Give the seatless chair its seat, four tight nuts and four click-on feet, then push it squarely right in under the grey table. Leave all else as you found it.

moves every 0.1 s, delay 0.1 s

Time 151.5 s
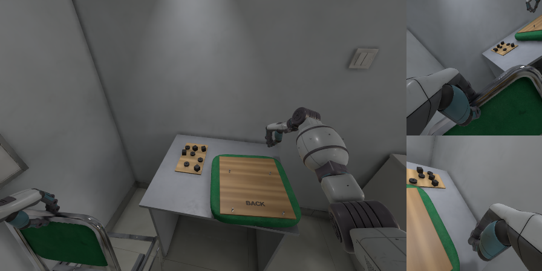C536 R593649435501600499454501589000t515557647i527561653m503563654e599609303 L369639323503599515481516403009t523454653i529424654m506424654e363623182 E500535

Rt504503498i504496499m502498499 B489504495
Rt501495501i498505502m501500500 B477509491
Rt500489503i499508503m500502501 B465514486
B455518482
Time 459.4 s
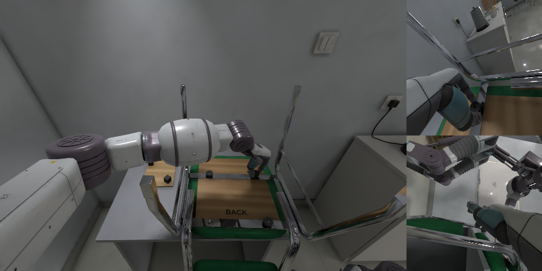C536 R579677303430537561429467438000t583618598i533601630m507605637e602650185 L554638375500600500417500444012t522465653i524421655m509444579e425574323 E500535

hold
L500502500
hold
L498501501
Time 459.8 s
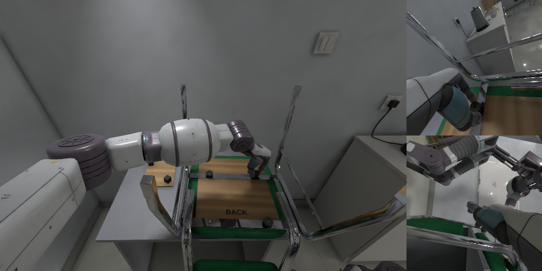C536 R579677303430537561429467438000t583618598i533601630m507605637e602650185 L555639375500600500417500445012t522465653i524421655m509444579e425574324 E500535

hold
hold
L499500501
L499500502
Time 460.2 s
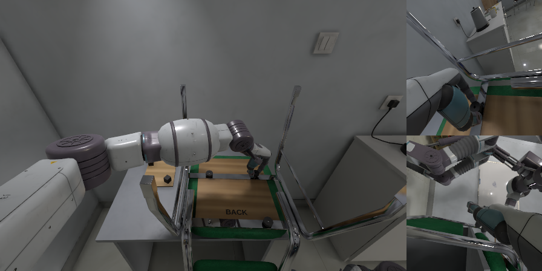C536 R579677303430537561429467438000t583618598i533601630m507605637e602650185 L554638376500600500417500445012t522465653i524421655m509444579e425574324 E500535

L499501502
L500502501
hold
L501502499
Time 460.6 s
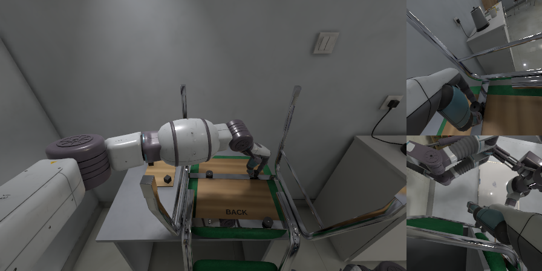C536 R579677303430537561429467438000t583618598i533601630m507605637e602650185 L554639376500600500417500445012t522465653i524421655m509444579e425574324 E500535

hold
L501501501
L502501501
hold
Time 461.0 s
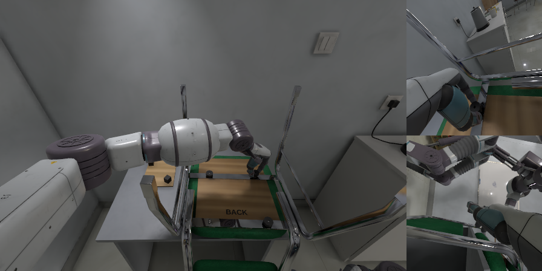C536 R579677303430537561429467438000t583618598i533601630m507605637e602650185 L554638376500600500417500444012t522465653i524421655m509444579e425574324 E500535

L502500499
L502499499
L501501499
L500502500
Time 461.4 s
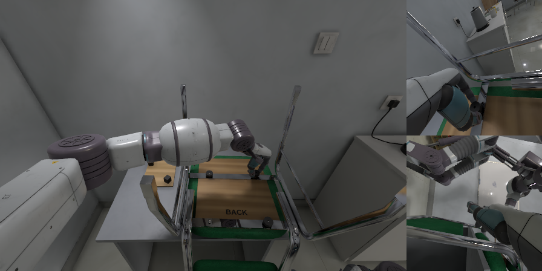C536 R579677303430537561429467438000t583618598i533601630m507605637e602650185 L555638376500600500417500445012t522465653i524421655m509444579e425574324 E500535

L500503500
L499503500
hold
L499503501
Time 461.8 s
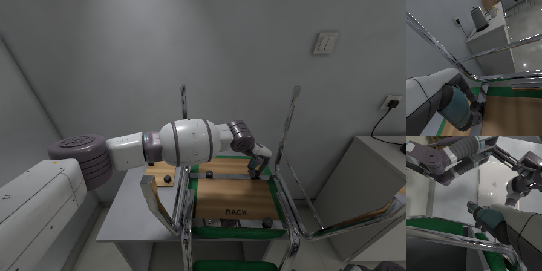C536 R579677303430537561429467438000t583618598i533601630m507605637e602650185 L555639376501600500417501445012t522465653i524421655m509444579e426575324 E500535

L499504501
hold
L500504501
L500503501
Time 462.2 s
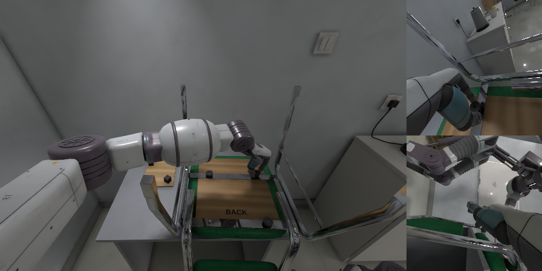C536 R579677303430537561429467438000t583618598i533601630m507605637e602650185 L555639376501600500417501445012t522465653i524421655m509444579e425575324 E500535

L499502500
L499501500
hold
L499502500
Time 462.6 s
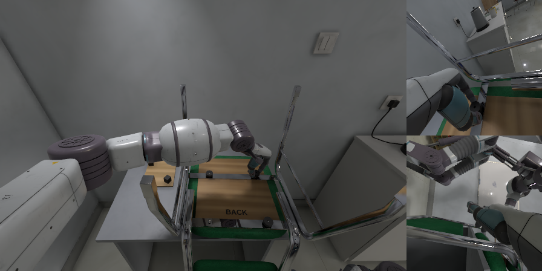C536 R579677303430537561429467438000t583618598i533601630m507605637e602650185 L555639376501600500417500445012t522465653i524421655m509444579e425575324 E500535

L499503500
L500504500
hold
L498503500
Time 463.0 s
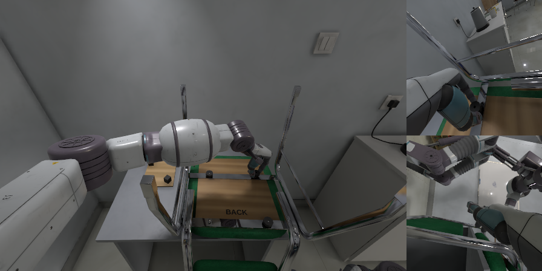C536 R579677303430537561429467438000t583618598i533601630m507605637e602650185 L555639376501600500417501445012t522465653i524421655m509444579e426575324 E500535

L498502499
L499502499
L500503500
hold
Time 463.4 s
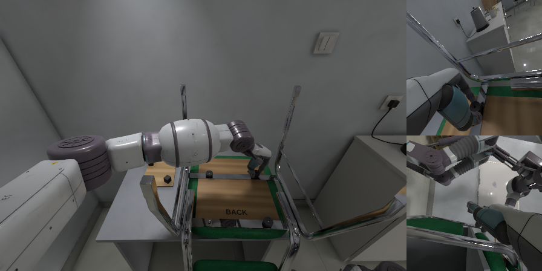C536 R579677303430537561429467438000t583618598i533601630m507605637e602650185 L555639375501600500417501445012t522465653i524421655m509444579e425575323 E500535

L500504500
hold
L498502499
L498502500
L499502501
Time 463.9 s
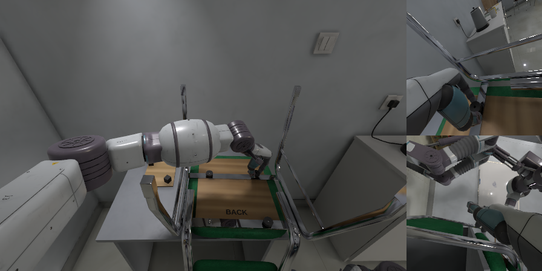C536 R579677303430537561429467438000t583618598i533601630m507605637e602650185 L555639375501600500417501445012t522465653i524421655m509444579e425575324 E500535

L500503501
hold
L500504500
L499504500
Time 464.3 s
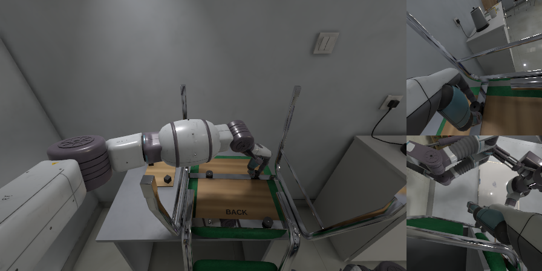C536 R579677303430537561429467438000t583618598i533601630m507605637e602650185 L555639375501600500417501445012t522465653i524421655m509444579e425575324 E500535

L497502500
L498502500
L500503500
hold
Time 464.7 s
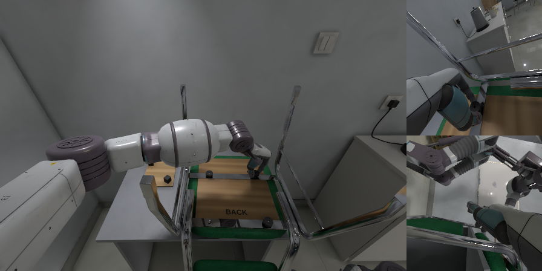C536 R579677303430537561429467438000t583618598i533601630m507605637e602650185 L554639375501600500417501445012t522465653i524421655m509444579e425575323 E500535

L500504501
hold
L499503500
L497502501
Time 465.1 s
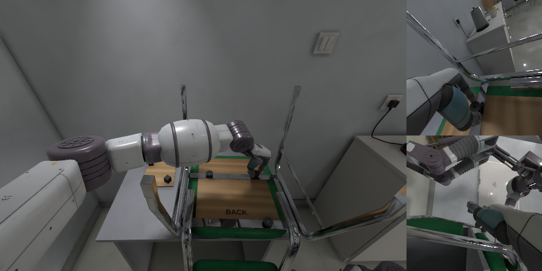C536 R579677303430537561429467438000t583618598i533601630m507605637e602650185 L555639375501600500417501445012t522465653i524421655m509444579e425575323 E500535

L497502502
L498501502
L498500502
L498501502
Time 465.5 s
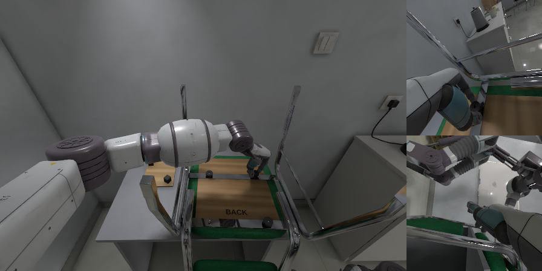C536 R579677303430537561429467438000t583618598i533601630m507605637e602650185 L554639375501600500417501445012t522465653i524421655m509444579e424575323 E500535

L499500502
L500500502
L501501501
L502502500
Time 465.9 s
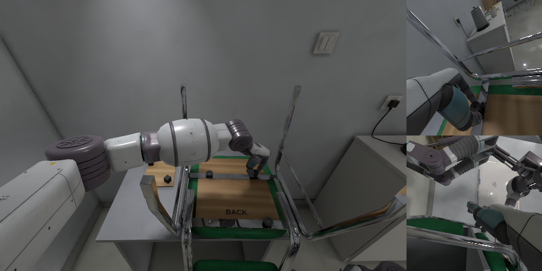C536 R579677303430537561429467438000t583618598i533601630m507605637e602650185 L553638376500600500417500444012t522465653i524421655m509444579e424575323 E500535

hold
L501503499
hold
L501502498
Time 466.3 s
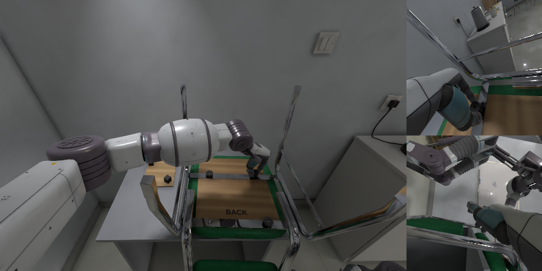C536 R579677303430537561429467438000t583618598i533601630m507605637e602650185 L554639376500600500417500444012t522465653i524421655m509444579e425575323 E500535

L502501499
L503501500
L502501501
L502500500
